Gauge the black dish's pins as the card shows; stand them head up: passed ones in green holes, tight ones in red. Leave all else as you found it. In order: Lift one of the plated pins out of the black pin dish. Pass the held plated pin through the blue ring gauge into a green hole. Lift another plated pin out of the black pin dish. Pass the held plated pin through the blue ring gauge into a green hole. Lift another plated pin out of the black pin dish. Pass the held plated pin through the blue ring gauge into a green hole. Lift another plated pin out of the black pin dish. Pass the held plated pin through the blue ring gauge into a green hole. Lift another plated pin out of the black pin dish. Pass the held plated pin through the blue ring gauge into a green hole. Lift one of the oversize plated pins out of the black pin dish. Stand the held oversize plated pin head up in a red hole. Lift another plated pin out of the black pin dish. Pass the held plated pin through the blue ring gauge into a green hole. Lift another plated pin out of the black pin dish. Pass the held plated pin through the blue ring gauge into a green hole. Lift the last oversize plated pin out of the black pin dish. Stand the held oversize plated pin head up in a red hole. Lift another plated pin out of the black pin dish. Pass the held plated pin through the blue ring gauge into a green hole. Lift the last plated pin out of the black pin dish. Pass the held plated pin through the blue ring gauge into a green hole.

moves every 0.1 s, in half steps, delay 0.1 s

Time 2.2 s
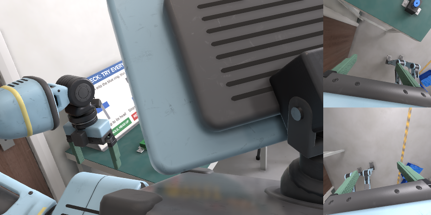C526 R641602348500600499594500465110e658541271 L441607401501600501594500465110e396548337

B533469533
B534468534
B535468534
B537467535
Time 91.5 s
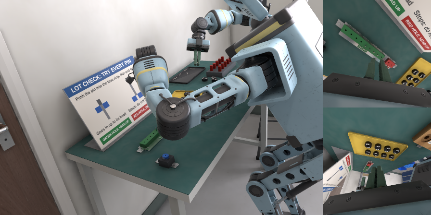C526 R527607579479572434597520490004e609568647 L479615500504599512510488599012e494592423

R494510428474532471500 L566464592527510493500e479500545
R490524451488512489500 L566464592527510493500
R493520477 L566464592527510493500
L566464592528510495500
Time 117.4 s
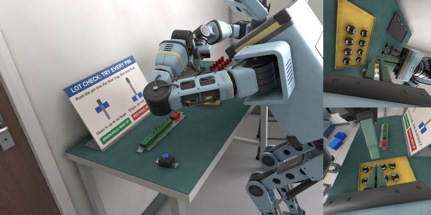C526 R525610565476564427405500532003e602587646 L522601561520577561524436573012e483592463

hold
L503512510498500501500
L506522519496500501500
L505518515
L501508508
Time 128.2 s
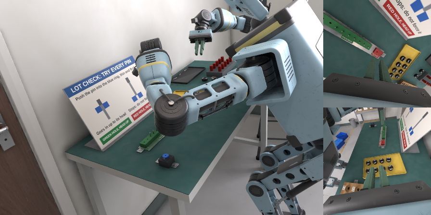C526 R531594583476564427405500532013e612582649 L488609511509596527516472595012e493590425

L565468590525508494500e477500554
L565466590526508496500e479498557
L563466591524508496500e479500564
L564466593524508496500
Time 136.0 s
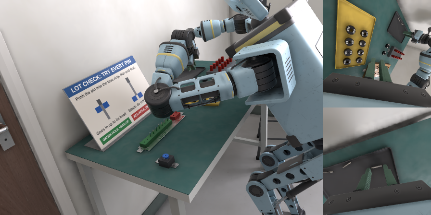C526 R524640667493600504565501576034e602577645 L522601561520577561524436573012e484596465

R503498510493590498500e487492494
R503496510493592498494
R501494510494592500500
R501496508496592499494
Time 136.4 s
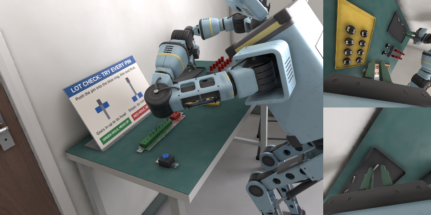C526 R525638669497600502597503522021e600575644 L521601561520577561524436573012e484596465

R503496510495590497500
R503496510497584497500e489496493
R502504508497564499500e490492495
R501508504497542499500e491502497
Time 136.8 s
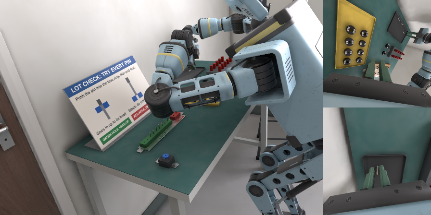C526 R525637671499600501590501457015e597575643 L522601561520577561524436573012e484596465

R501506502500522500500e500504500
R500504500500506500497
hold
hold
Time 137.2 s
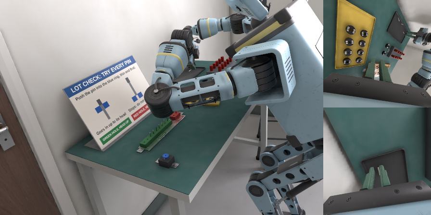C526 R525639671500600500580500440013e597576642 L522601561520577561524436573012e484595465

hold
hold
R497506490
R494514483
R494520487
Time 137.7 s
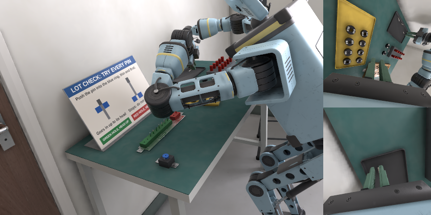C526 R525639671500600500580500441012e596576642 L522601561520577561524436573012e484596465

R497520497
R500518500
R500512500
R500506500
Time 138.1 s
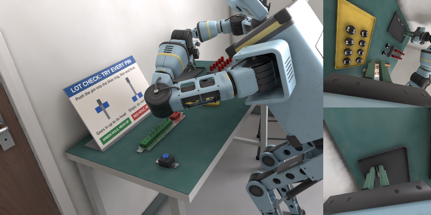C526 R524643669500600500581500441012e596578642 L521601561520577561524436573012e484596465

hold
R500502500
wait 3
R500500500500500500488
hold
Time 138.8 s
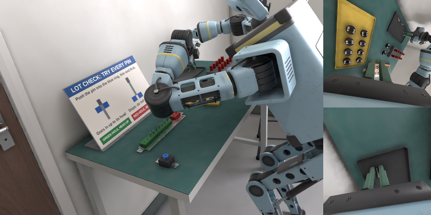C526 R525644669500600500581500441010e596578642 L522601561520577561524436573012e484596465

hold
hold
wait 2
R500468500
R501436496
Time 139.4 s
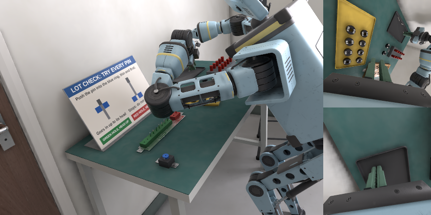C526 R525643669500600500581500441004e596578642 L522601561520577561524436573012e484596465

R501410479496498501500e510454499 Le499500498
R502408453489496504500e515450501
R503428419481492506500
R504458389473490509500
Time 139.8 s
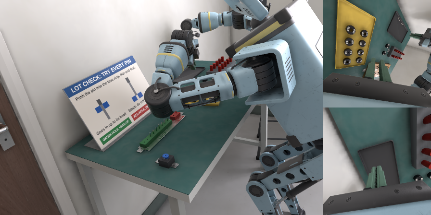C526 R524625662498600495582499442004e599569643 L522601561520577561524436573012e484595465

R504472377470488510500
R505476372468488512500
R505476372468488512500e531502511
R503476373467488515500
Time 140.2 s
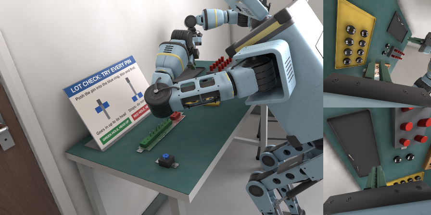C526 R525619636491596473587495450004e606568646 L522601561520577561524436573012e484595465

R503474373469488514500
R503474373469490514500
R503472373470490516500e506512504
R504474375470490516500e503512503
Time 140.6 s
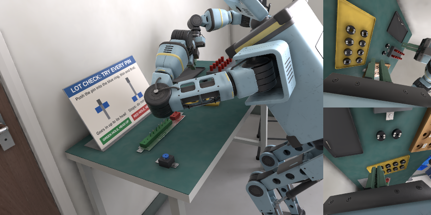C526 R526613609484586452591494459004e610570647 L522601561520577561524436573012e484596465

R503472373470490516500e496514501
R502476375470490516500e492520501
R500484376472492517500e484518497
R497494385475494514500
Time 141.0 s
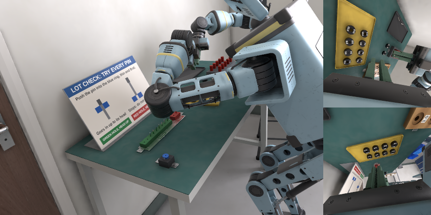C526 R527607582478572434594498466004e610573648 L522601561520577561524436573012e484596465

R493510414486496509500
R489524447
R492518475498500501500
hold
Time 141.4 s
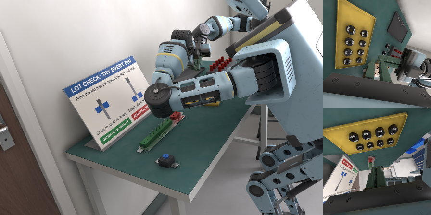C526 R525609565476565428595500469004e604576646 L521601561520577561524436573012e484595465

hold
hold
L502510508
L506518513
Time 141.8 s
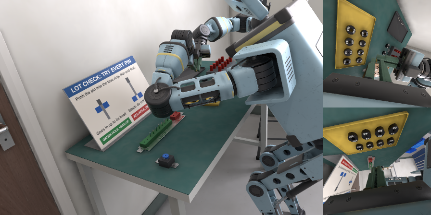C526 R525609565476564427595500469004e603576646 L522601561520577561524436573012e484595465

L506516513
L502508506
hold
L500500500
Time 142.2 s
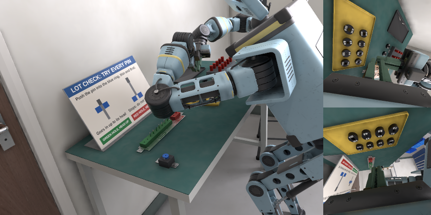C526 R525609565476564427595500469004e603576646 L522604564520577561524436573012e484597467

L500500500501500502488
hold
L500500500
hold
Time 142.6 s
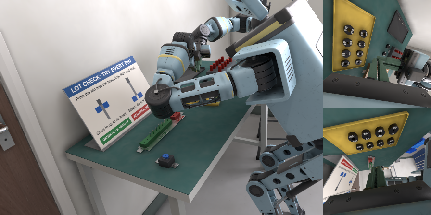C526 R525610565476564427595500469004e603576646 L522604564520577561525436573004e484597467

hold
hold
R500500500500500500510
R500500500500500500509
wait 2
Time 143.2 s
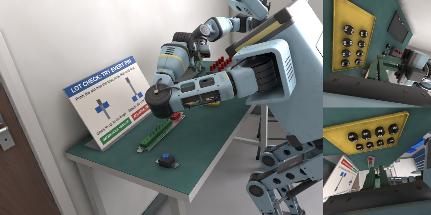C526 R525609565476564427595500469013e603576646 L522604564520577561525436573004e484597467

R499496517503498503500 L496490487
R498484547511494507500 L488472464497500499500
R487488576524482515507 L478472433494498500500
R469508598542468524500 L470488407489498504500
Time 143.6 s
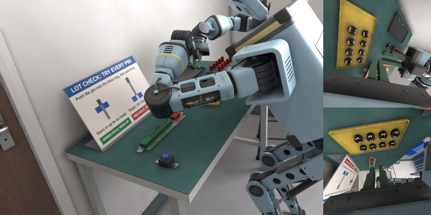C526 R525607572476567430596505472015e605576646 L521601558520577560524437574004e484596464

R454526610551458528505e473482488 L460506391483498506500
R448530613555454526500 L459514387480500504500e515486398
R447530616555452522505 L461514386480500504500
R447528616556448518500 L463512386480498504500
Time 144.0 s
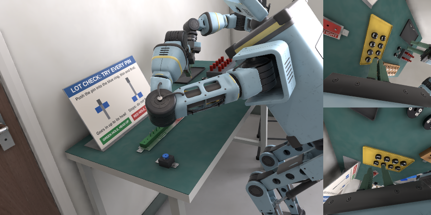C526 R515613596480585452596528509029e601573644 L512602535516584551525446581004e485593445

R448530613555446514505 L463516386480498504500
R448528613554444510500 L461516386480498504500
R449528615552444506505e448488462 L462514388480498504500
R449528615551444502500e442492458 L462514388480498504500
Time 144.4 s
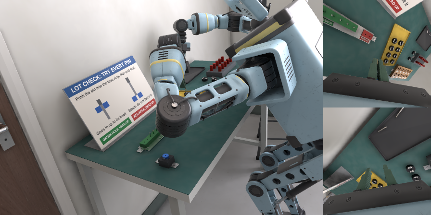C526 R504619620485597480580524556039e590572638 L504605511512591539525459588004e494590423

R454540605546448498503 L461514386480498504500
R465568579537458497500 L461514386480498504500
R476580550525474498500 L460514389480498504500
R489574525 L462514388481498506500
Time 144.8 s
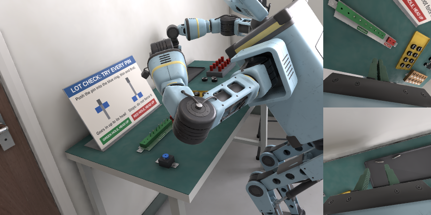C526 R496630640489599504555503583043e580574630 L496608486508596526525473593004e508585405

R496550506504498501500 L462512388481498506500
L462512388481498506500
R499506498 L461512386481496506500e562472465
L462512388481496506500e556478471
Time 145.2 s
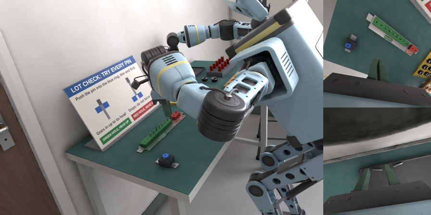C526 R495638641489599507553500585043e578579629 L487611462504599513525487596004e523577393

L465524398483498506500e550482478
L470546413485498505500
L478556440490498503500
L489552474496500501500
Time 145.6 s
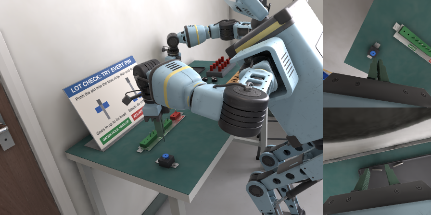C526 R495639641489599507553500585043e578579629 L480618441500600501523499597004e534573387

L499538496
L501518502
hold
L500500500
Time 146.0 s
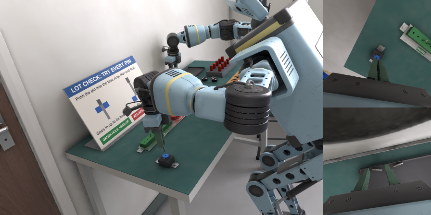C526 R495639641489599507553500585043e578579629 L479624439500600500523500597004e536572387

hold
R503502497496500495500 L500506500
R511506490492500488500 L502514499
R513510487492500488500 L502518499
R506510494 L500516500
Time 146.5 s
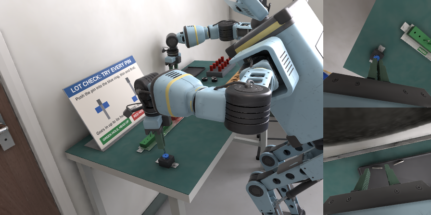C526 R497640640494600504553500585043e577580628 L480626439500600500523500597004e536572387

R502510499499500498500 L500512500
R501512502 L500510500
R500516500 L500508500
R500516500
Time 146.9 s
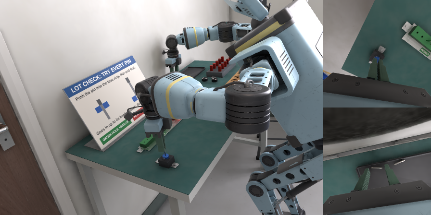C526 R497642640496600503553500585043e576581627 L480629439500600500523500597004e537571387

R500510500
R498504501
hold
hold
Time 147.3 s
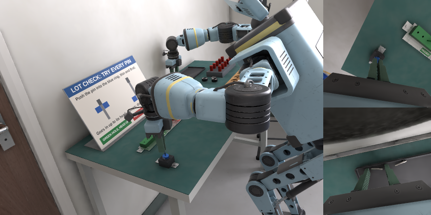C526 R497644640496600503553500585043e576582627 L480629439500600500523500597004e537571387

R500500500 L498478501
R500500500500502500485 L500458506
Re497492499 L505466534500498500500
L508488565498496501500
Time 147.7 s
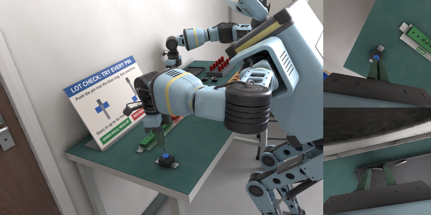C526 R497644640496600503554500584031e576582627 L480624441500600500523500597004e536571387

L510498589498494501500
L510498602500492500500
R500500500500500500496 L512498608500494500500
L512498608500494500500
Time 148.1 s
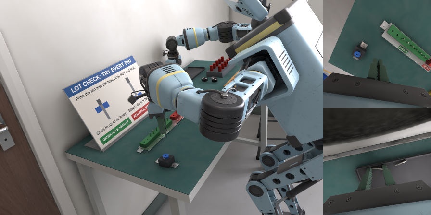C526 R497644640496600503554500584031e575581627 L482623460500600500518500598004e523578393

L512498608500492500500
L512496608500492500500e415544587
L512496608500494500500
L512496610502494499500e431522598
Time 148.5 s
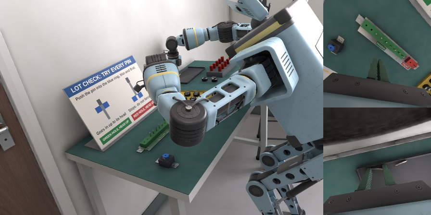C526 R497644640496600503554500584031e575581627 L485622484500600499513501599004e503589409

L514498607502492499500e441502597
L514498607501492502500e449480596
L511508597501494502500e462476584
L509522585502494499500e473478572
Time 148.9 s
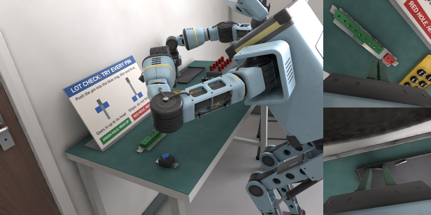C526 R497643640496600503554500584031e575581627 L488622507500600499508501600004e490590430

R500500500 L506534551e487494538
L503536516
L500526500
hold
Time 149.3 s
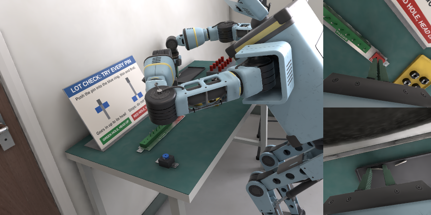C526 R497643640496600503554500584031e575581627 L489628516500600500505500600004e487588440

hold
hold
R512500492 L501510497
R524498484 L501522497
R527498485 L500524500
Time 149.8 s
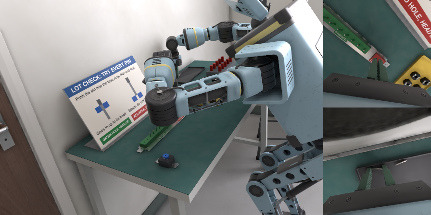C526 R498644639496600503554500584031e577581628 L489630516500600500506500600004e487589439

R521500487 L500518500
R512502492 L500510500
R503500497500498500512
R500500500
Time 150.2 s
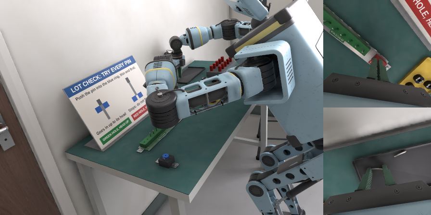C526 R503643636496600503554500584031e582580633 L489634515500600500506500600004e487591439

R500500500500500500500
hold
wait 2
R499498498500498500496
R497484499501482497500
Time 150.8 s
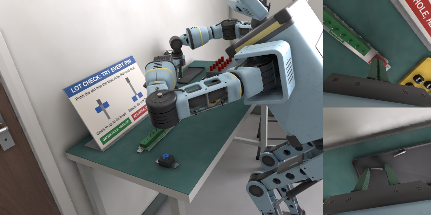C526 R503643636496600503554500584043e582580633 L489634516500600500506500600004e487591439

R495470497501460497489
R492474494501434496500
R491488492501416496492e486494488
R491496490500406494500
